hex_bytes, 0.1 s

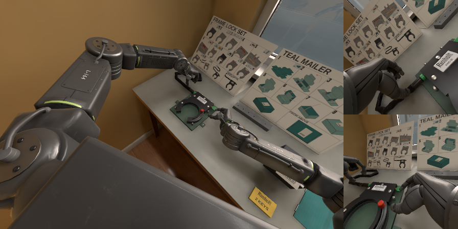R 205 515 337, -48 65 59, 78 2 62, 24, tips 13 14 105, 13 65 105, 6 36 62, -8 34 56, -18 33 50. L 111 510 541, 0 100 1, -82 0 -57, 35, tips 12 -16 105, 19 -63 105, 5 -63 105, -8 -34 55, -18 -33 50. Base. Camera 1367, 0 84 54, 100 0 0

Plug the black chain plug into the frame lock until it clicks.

83A78D7A38008008007E58007E88008008128008008008008008008008008008007EF8737928008008003DE8008248008007DB8008007E0801800800800800800800800800800
